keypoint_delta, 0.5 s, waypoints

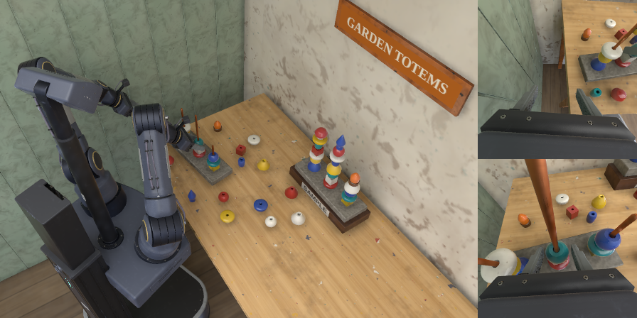R -171 1331 1214, 61 71 35, 50 0 -87, 55. L -425 1292 1362, 58 76 29, 44 0 -90, 76. Base. Camera 1428, 0 76 65, 100 0 0

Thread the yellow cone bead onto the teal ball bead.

R452420451517495497509495472 L581409503498502482508502497 B500500500
